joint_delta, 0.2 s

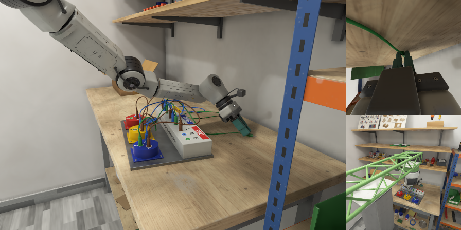R joints -39 45 47 39 -75 -58 -105, 990 71 23, 46 -50 -73, 73 68 -1, 11. Torso joints 603. Base. Camera 489 -650 387, 26 91 -33, 96 -28 -1

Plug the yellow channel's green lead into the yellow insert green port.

R450505542588530427460489 B500500500
